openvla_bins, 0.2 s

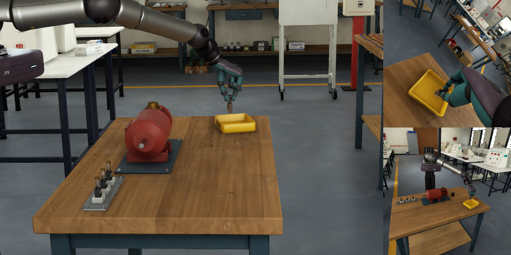R 127 -100 2089, 2 97 25, 96 -9 26, 0, tips 15 36 124, 17 56 126, 6 45 63, -10 43 56, -22 42 51. Base. Camera 531, -3 -97 -25

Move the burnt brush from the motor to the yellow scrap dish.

129 128 129 128 128 128 0 128 128 128 128 128 128 128 128 128 128 128 128 128 128 128 128 128 128
